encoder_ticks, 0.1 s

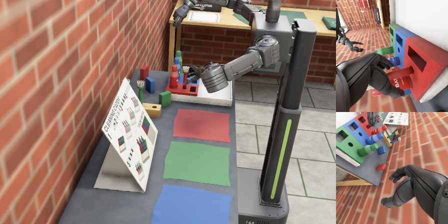R joints 91 76 -79 95 109 -62 -63, 545 -365 272, 40 -13 -91, 32 95 0, 50, tips 12 8 104, 20 70 106, 6 71 105, -8 34 55, -18 32 50. L joints 76 47 -111 135 -9 -48 24, 439 35 107, 81 -2 -58, -2 100 -7, 66, tips 12 0 104, 18 -79 106, 4 -79 106, -11 -90 102, -23 -85 87. Torso joints 757. Base. Camera 292 1920 996, 11 -86 -50, -99 -15 4
3086,2910,1153,3124,3290,1342,1327,50,12,8,104,20,70,106,6,71,105,-8,34,55,-18,32,50,2911,2585,785,3579,1948,1501,2318,66,12,0,104,18,-79,106,4,-79,106,-11,-90,102,-23,-85,87,757,0,0,2048

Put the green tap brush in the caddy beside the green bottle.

3085,2910,1153,3124,3290,1342,1326,50,12,7,104,20,71,106,6,71,106,-8,34,55,-17,32,50,2950,2581,797,3614,2006,1474,2302,66,12,0,104,18,-79,106,4,-79,106,-11,-88,102,-24,-86,87,757,0,0,2048
